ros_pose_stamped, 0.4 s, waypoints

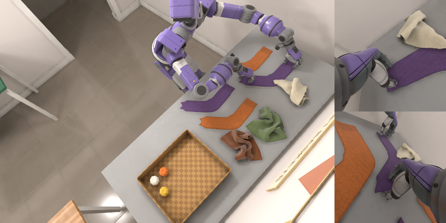R 496 18 25, 0 0 -100, 92 38 0, 44, tips 15 17 124, 21 76 125, 4 76 125, -12 77 122. L 710 253 25, 0 1 -100, -98 17 0, 44, tips 15 -17 125, 21 -76 125, 4 -77 125, -12 -77 122. Base. Camera 691 -830 1311, -38 26 -89, 82 54 -19
right_pose: {position: {x: 0.4958, y: 0.0179, z: 0.0248}, orientation: {x: -0.557, y: -0.831, z: 0.002, w: 0.001}}
right_gripper: {position: 0.0439}
right_thumb: {thumb_x: 0.0148, thumb_y: 0.0172, thumb_z: 0.1243}
right_index: {index_x: 0.0207, index_y: 0.0760, index_z: 0.1254}
right_middle: {middle_x: 0.0041, middle_y: 0.0762, middle_z: 0.1253}
right_ring: {ring_x: -0.0124, ring_y: 0.0767, ring_z: 0.1218}
left_pose: {position: {x: 0.7102, y: 0.2531, z: 0.0252}, orientation: {x: -0.642, y: 0.766, z: 0.003, w: 0.001}}
left_gripper: {position: 0.0441}
left_thumb: {thumb_x: 0.0149, thumb_y: -0.0174, thumb_z: 0.1245}
left_index: {index_x: 0.0210, index_y: -0.0763, index_z: 0.1254}
left_middle: {middle_x: 0.0042, middle_y: -0.0768, middle_z: 0.1249}
left_ring: {ring_x: -0.0120, ring_y: -0.0767, ring_z: 0.1220}
base: {forward: 0.0000, left: 0.0000, turn_left: 0.000}

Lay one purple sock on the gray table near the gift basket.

right_pose: {position: {x: 0.4957, y: 0.0176, z: 0.0169}, orientation: {x: -0.557, y: -0.831, z: 0.002, w: 0.001}}
right_gripper: {position: 0.0442}
right_thumb: {thumb_x: 0.0141, thumb_y: 0.0175, thumb_z: 0.1243}
right_index: {index_x: 0.0209, index_y: 0.0764, index_z: 0.1254}
right_middle: {middle_x: 0.0041, middle_y: 0.0761, middle_z: 0.1254}
right_ring: {ring_x: -0.0124, ring_y: 0.0766, ring_z: 0.1218}
left_pose: {position: {x: 0.7100, y: 0.2534, z: 0.0170}, orientation: {x: -0.643, y: 0.766, z: 0.002, w: 0.002}}
left_gripper: {position: 0.0440}
left_thumb: {thumb_x: 0.0149, thumb_y: -0.0172, thumb_z: 0.1245}
left_index: {index_x: 0.0210, index_y: -0.0761, index_z: 0.1254}
left_middle: {middle_x: 0.0042, middle_y: -0.0771, middle_z: 0.1249}
left_ring: {ring_x: -0.0120, ring_y: -0.0765, ring_z: 0.1219}
base: {forward: -0.0001, left: -0.0002, turn_left: 0.000}
